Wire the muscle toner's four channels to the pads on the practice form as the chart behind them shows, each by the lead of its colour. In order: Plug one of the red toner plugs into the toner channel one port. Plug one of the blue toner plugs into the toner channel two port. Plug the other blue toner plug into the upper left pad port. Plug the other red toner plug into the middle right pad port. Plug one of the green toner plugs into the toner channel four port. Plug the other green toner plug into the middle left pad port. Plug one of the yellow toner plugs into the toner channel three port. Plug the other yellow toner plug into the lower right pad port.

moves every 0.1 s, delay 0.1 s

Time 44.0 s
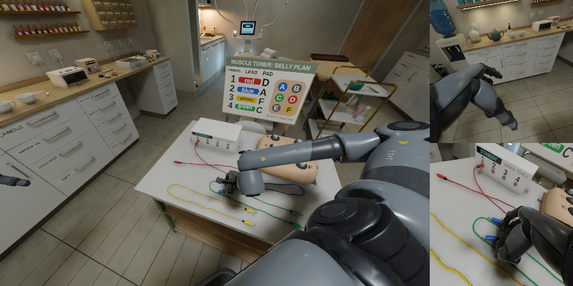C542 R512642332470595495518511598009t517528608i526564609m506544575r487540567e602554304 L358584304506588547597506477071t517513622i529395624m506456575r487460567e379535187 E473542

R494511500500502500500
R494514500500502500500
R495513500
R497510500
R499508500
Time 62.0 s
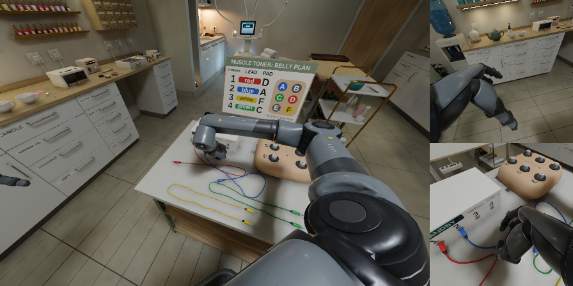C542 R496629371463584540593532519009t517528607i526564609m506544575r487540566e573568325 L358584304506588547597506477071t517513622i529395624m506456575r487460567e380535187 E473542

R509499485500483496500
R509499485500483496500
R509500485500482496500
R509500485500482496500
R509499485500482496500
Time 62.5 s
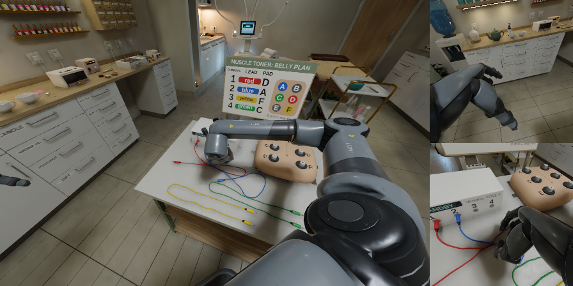C542 R501629363458586528584525548009t517528607i526564609m506544575r487540566e584562320 L358584304506588547597506477071t517513622i529395624m506456575r487460567e380535187 E473542

R509499485500483496500
R509501486500483495500
R508502487500482495500
R507502488500482496500
R507503488500483496500
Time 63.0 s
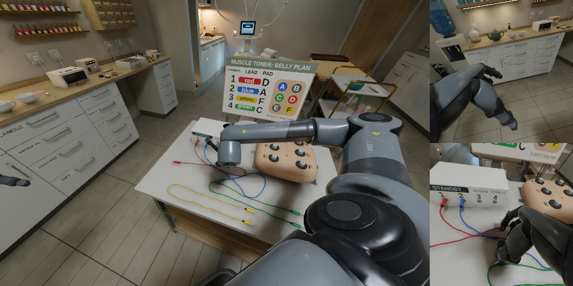C542 R506629355459590515566517574009t517528607i526564609m506544575r487540566e592555315 L358584304506588547597506477071t517513622i529395624m506456575r487460567e380535187 E473542

R507505489500483496500
R506506490500483496500
R505508492499482496500
R504512494499483496500
R504518494500483496500
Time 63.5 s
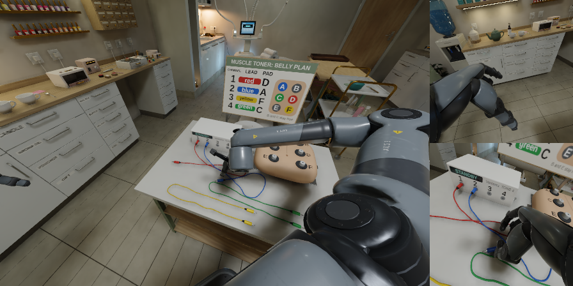C542 R509632349464593502540513591009t517528607i526564609m506544575r487540566e597549309 L358583304506588547597506477071t517513622i529395624m506456575r487460567e380535187 E473542

R503521495501485496500
R502520497500490498500
R501516499500496499500
R500508499
R500503500500500500500
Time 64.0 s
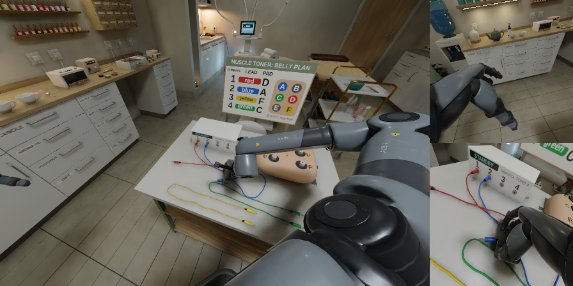C542 R511642347470595495520511597009t517528607i526564609m506544575r487540566e598552309 L358583304506588547597506477071t517513622i529395624m506456575r487460567e380535187 E473542

R500500500
hold
hold
hold
R498503500
R496506499
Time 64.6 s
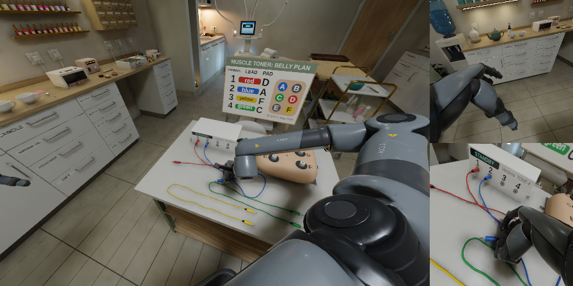C542 R510643347470595495520511597009t517528607i526564609m506544575r487540566e598552309 L358583304506588547597506477071t517513622i529395624m506456575r487460567e380535187 E473542

R494510499
R493513499
R495512499
R498509500
R499507500
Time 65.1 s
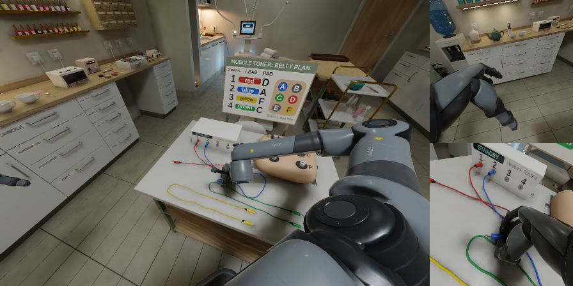C542 R508648346470595495520511597009t517528607i526564609m506544575r487540566e595557311 L358584304506588547597506477071t517513622i529395624m506456575r487460567e380535187 E473542

R500506500
R500506499
Rt500505501i500496501
Rt500500501
hold
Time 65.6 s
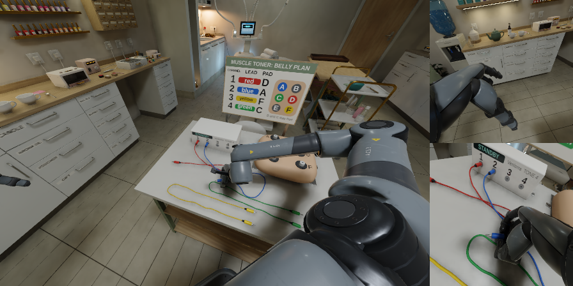C542 R507649347469595496520511597007t517529607i525562608m506544575r487540566e595558312 L358584304506588548597506477071t517513622i529395624m506456575r487460567e380535187 E473542

R501506499t500499500i499496501
hold
Ri499496501
Ri500496501
Ri500496501
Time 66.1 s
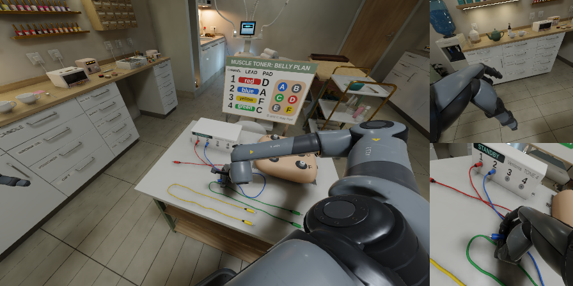C542 R507649347469595496520511597005t517528607i525556608m506544575r487540566e595558312 L358584304506588548597506477071t517513622i529395624m506456575r487460567e380535187 E473542

Ri500496501
Rt500502500i500500501
Rt501505499i500498499m500500498r500500498
Rt501509497i500495497m500500497r500500497
Rt501509497i500494497
Rm500500497r500500497
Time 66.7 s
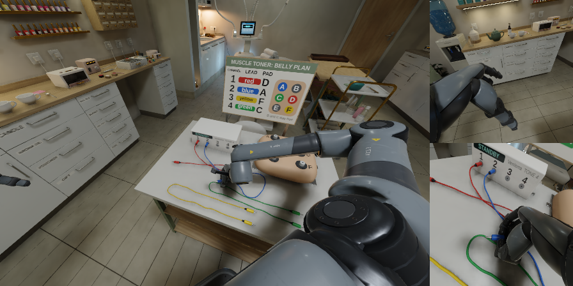C542 R507649347469595495520511597002t517530607i525553608m506544573r487540565e595558312 L358583304506588548597506477071t517513622i529395624m506456575r487460567e380535187 E473542

Rm500500497r500500497
Ri500494498m500500497
Rm500500497r500500497
R501502500t501511497i499491496m500500497
R501496501t501512496i499491495m500500497r500501497
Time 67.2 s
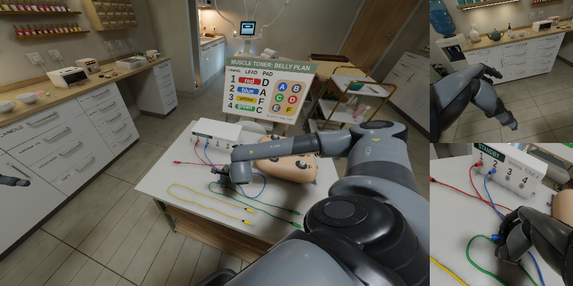C542 R507649347469595495520511597001t517531607i524553608m506544569r487540561e595558312 L358583304506588548597506477071t517513622i529395624m506456575r487460567e380535187 E473542

R502488501500500498500i499490495m500500497
R503478502500501497500t501510496i499491495m500500497r500501498
R505470504500502494500t502507498i500493497r500501498
R509465507500503490500t502506498i500494497m500501498
R514464511499504487500r500501499
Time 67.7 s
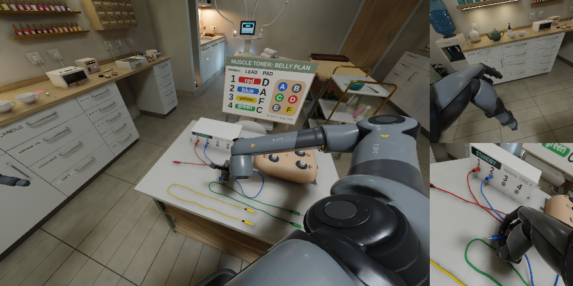C542 R509641347474596496522510597000t516532608i524553609m506544564r487542557e596553311 L358583304506588547597506477071t517513622i529395624m506456575r487460567e379535187 E473542

R520465516499505484500t502508497i499493496
R526470520499505482500t502509496i499492495
R531476524499505482500t502510496i499491495
R535482527499506482500t503512495i499489494
R538487529499506482500t502511496i499490495
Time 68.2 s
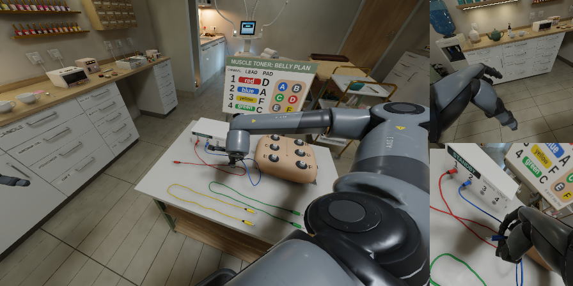C542 R522624356502600495532504594001t516532608i524553609m506545563r486543556e595547311 L358583304506588547597506477071t517513622i529395624m506456575r487460567e380535187 E473542

R540491530499505482500t502510496i499491495
R541492531500505483500t503511496i499490494
R542493531500505483500t503512495i499489493
R542493531500505483500t504513494i499488492
R541494531500505483500
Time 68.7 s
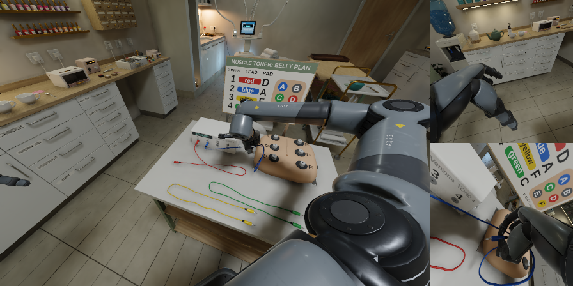C542 R544619372532594492542494591000t515532608i524552610m506545563r486543556e594546312 L358583304506588547597506477071t517513622i529395624m506456575r487460567e380535187 E473542

R541494531500505483500
R542494531500505483500
R542494530500505483500
R542494531500505482500
R542493531500505482500
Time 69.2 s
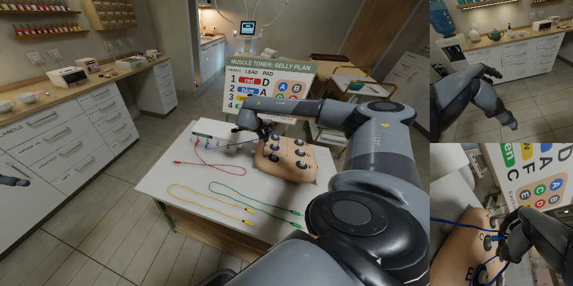C542 R568615388558580486547481586000t515532608i524552610m506545563r486543556e590549316 L358584304506588547597506477071t517513622i529395624m506456575r487460567e380535187 E473542

R541494530500505483500
R539496527500505484500e483506512
R532502519501504487500e484504511 L502499500
R518508510501502493500e488503507 L502499501
R505510503
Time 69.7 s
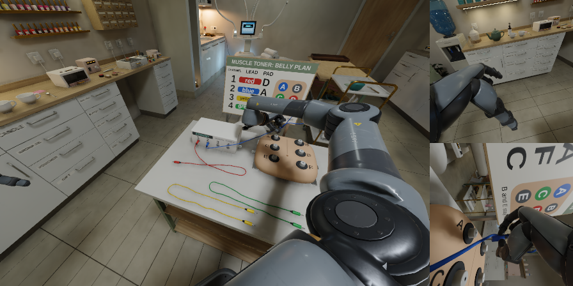C542 R588612402577560478548469582000t515532608i524552609m506545563r486543556e582552322 L358584304506588547597506477071t517513622i529395624m506456575r487460567e380535187 E473542

R499506501t503511496i499492495 L499500499
Rt503508498i500494497
hold
Rt503508497
R499500500 L500500499
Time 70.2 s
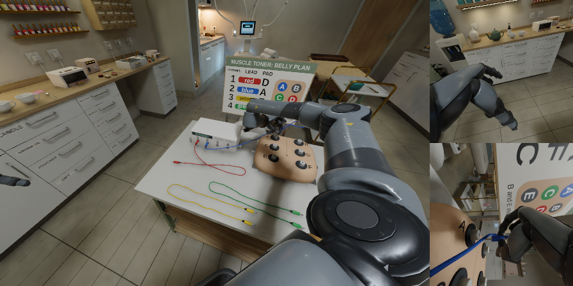C542 R589615403578559478547467582001t515532609i524552610m506545563r486543556e580554323 L358583304506588547597506477071t517513622i529395624m506456575r487460567e380535187 E473542

hold
R500499499 L500500500
hold
hold
R500501501
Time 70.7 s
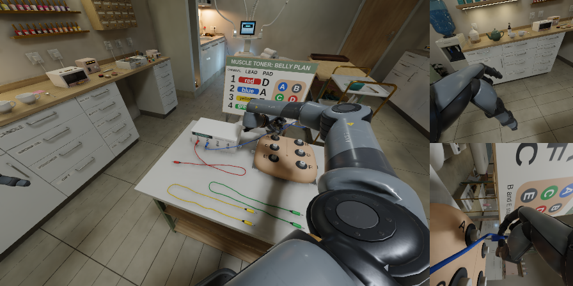C542 R589615403578559478547467582001t515532609i524552610m506545563r486543556e581553323 L358584304506588547597506477071t517513622i529395624m506456575r487460567e380535187 E473542

R500504503
R500506505
R500507505e492500505
R500507504e494499504
R500505502e496501502
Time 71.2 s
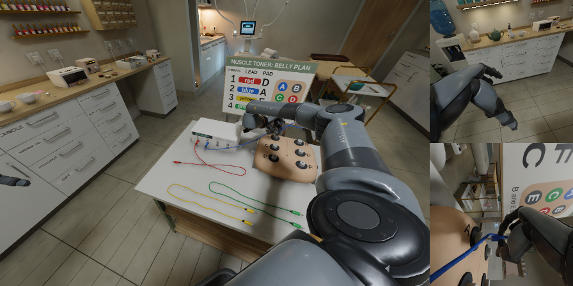C542 R589617404578559478547468582001t515532609i524552610m506545563r486543556e578554324 L358583304506588547597506477071t517513622i529395624m506456575r487460567e379535187 E473542

R500504500e498502501
R497502500
R494500500
R492500500i500493495
R491501499t503510496i499492495
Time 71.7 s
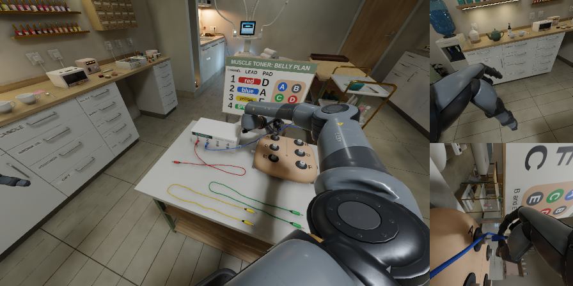C542 R587618405578559478547467582001t515532608i524552610m506545563r486543556e576555325 L358584304506588547597506477071t517513622i529395624m506456575r487460567e379535187 E473542

Rt503511495i499491494e496498502
R497501500t503512495i499489493
Rt504513494
Rt504514494i499487492
hold
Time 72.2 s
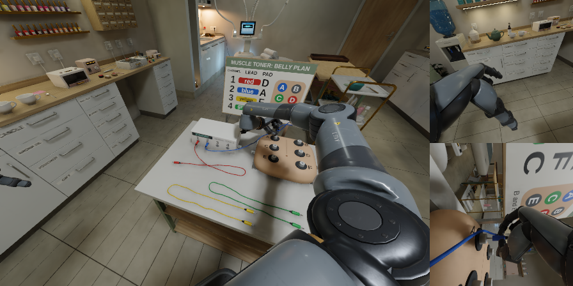C542 R586619405578559478547467582000t515533608i524553610m506545563r486543556e575555326 L358584304506588547597506477071t517513622i529395624m506456575r487460567e379535187 E473542

hold
Ri499487491
hold
hold
hold
hold
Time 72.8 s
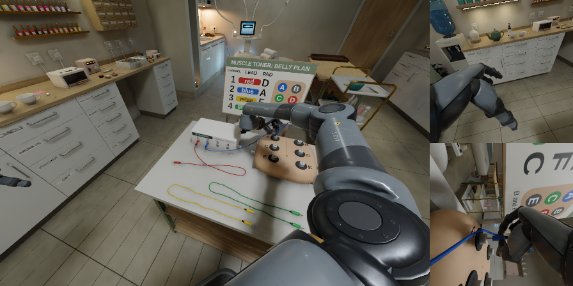C542 R586619405578559478547467582000t515533609i524553610m506545563r486543556e575555326 L358584304506588547597506477071t517513622i529395624m506456575r487460567e379535187 E473542

hold
hold
hold
R499503500502500499500
R498506499504500499500t506519490i499482487m500500501r500500501e497500502
R498510499506499499500t507524486i499478482e496500502
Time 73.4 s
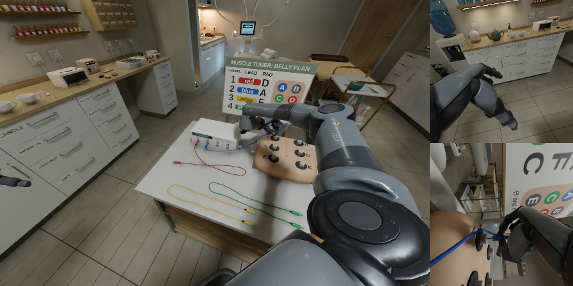C542 R585619405578558479547465581000t514533608i524553610m506545563r486543556e575555326 L358584304506588547597506477071t517513622i529395624m506456575r487460567e379535187 E473542

R499512499508499498500e496502502
R499512498508500498500t507524485e495505502
R500513498506500498500i498477481e495505502
R500514498505500499500e495504502
R499515498504500499500e493505503
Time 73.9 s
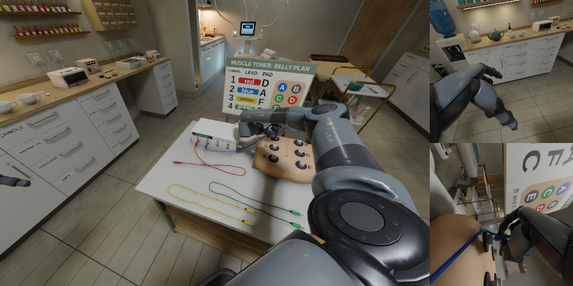C542 R586623405581558488545453576000t510537606i524553611m506545564r486543557e573555328 L358584304506588548597506477071t517513622i529395624m506456575r487460567e380535188 E473542

R499511498e495502502
R499509496e498498501
R499508497497499501500e498497501
R499506498494500502500e498497501
R499503500490500502500
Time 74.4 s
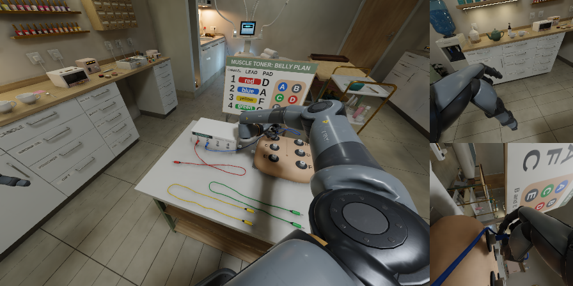C542 R585623405581558489545451575000t509538606i524554611m506545564r486543557e571554328 L358584304506588548597506477071t517513622i529395624m506456575r487460567e380535187 E473542

R499500501488500503500
R499499501490500503500
R499498501493500502500
R499498500496499501500
hold
